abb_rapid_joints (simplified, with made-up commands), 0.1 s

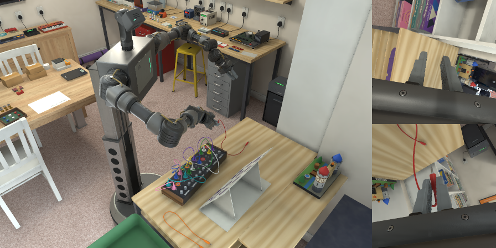R joints 75 25 -100 109 -25 -35 109, 544 18 1079, 46 61 -65, -67 72 19, 10. L joints 69 78 -82 109 -36 -27 -4, 574 499 1127, 71 0 -71, 66 -34 66, 24. Torso joints 924. Base. Camera 755 -1297 2115, -23 75 -62, 96 28 -2
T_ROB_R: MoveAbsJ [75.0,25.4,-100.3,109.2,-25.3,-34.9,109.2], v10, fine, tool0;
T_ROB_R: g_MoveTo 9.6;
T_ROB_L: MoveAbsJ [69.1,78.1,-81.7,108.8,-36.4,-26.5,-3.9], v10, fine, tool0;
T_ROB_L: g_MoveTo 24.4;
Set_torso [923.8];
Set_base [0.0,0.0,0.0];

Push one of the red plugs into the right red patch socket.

T_ROB_R: MoveAbsJ [68.7,28.3,-102.7,113.4,-16.3,-49.7,104.5], v300, fine, tool0;
T_ROB_R: g_MoveTo 0.0;
T_ROB_L: MoveAbsJ [68.8,78.1,-81.9,108.4,-35.8,-26.2,-4.3], v20, fine, tool0;
Set_torso [924.8];
